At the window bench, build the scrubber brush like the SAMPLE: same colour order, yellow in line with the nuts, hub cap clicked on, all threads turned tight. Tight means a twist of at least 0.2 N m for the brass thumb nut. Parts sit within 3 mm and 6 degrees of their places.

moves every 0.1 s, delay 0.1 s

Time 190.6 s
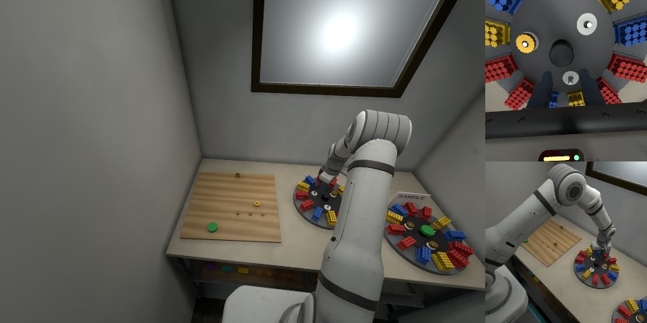C543 R596681396500600500433500425038e572559334

R462498495500464501500
R463499495499464501500
R465499496500464500500
R465500496500463500500
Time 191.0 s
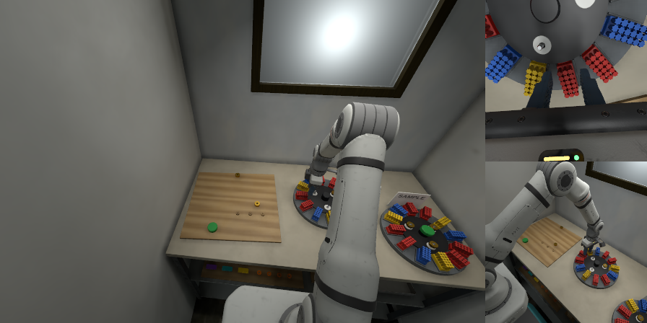C543 R580680394500600499481499402038e563554334

R466500495500463501500
R467500496500464501500
R467500496500464500500
R466501496500464500500
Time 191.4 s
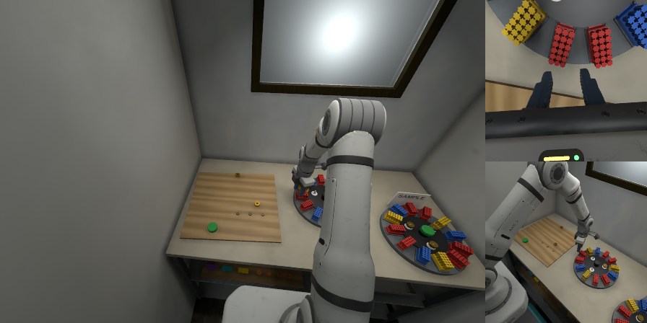C543 R565680393500600500534500406038e555551333

R465501496500464500500
R465501496500464501500
R465501496500464501500
R463503495499464500500
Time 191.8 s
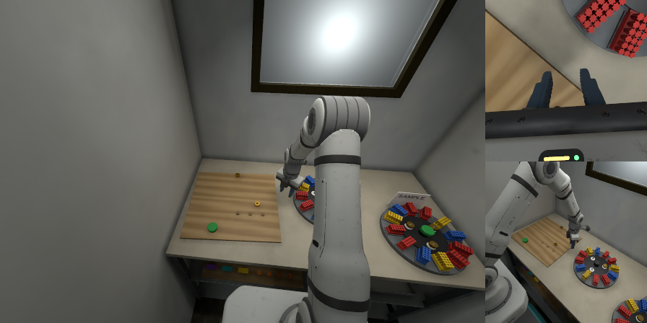C543 R550681391500600500578500437038e547550333

R461504495499464500500
R458504495500464500500
R457506494500465501500
R456508494500469501500
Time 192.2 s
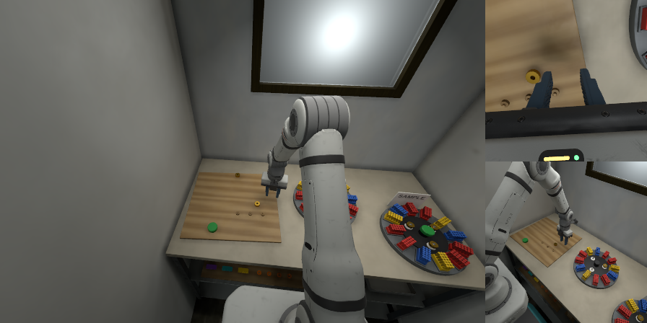C543 R533682389501600500599499485038e537550333

R462510495500476500500
R473511497500485500500
R485509498500492500500
R495505499
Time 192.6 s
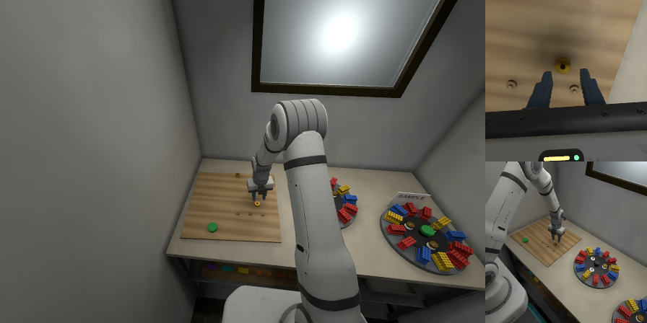C543 R519687387501600500599499516038e528552334

R499501500
R500500500500500501500
hold
hold
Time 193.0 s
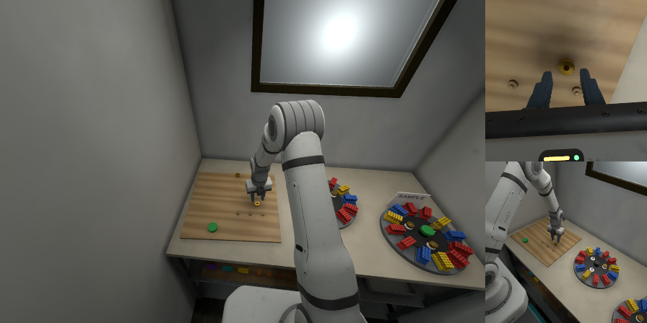C543 R518688387500600500598500518038e527553335

hold
R500507499
R501516499
R501519499
